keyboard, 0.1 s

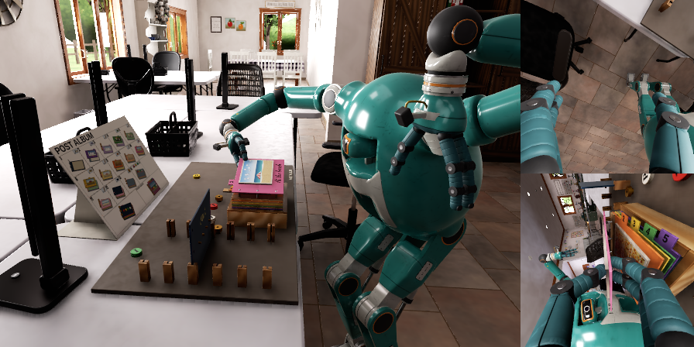R -47 379 1125, 31 23 -92, 1 97 24, 1, tips 0 -8 144, 12 10 146, -12 10 146. L 282 222 555, 0 100 0, -35 0 94, 126, tips 0 75 145, 12 -74 147, -12 -74 147. Base. Camera 1275, 0 35 94, 100 -1 0

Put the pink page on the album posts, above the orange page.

R> f2 x1
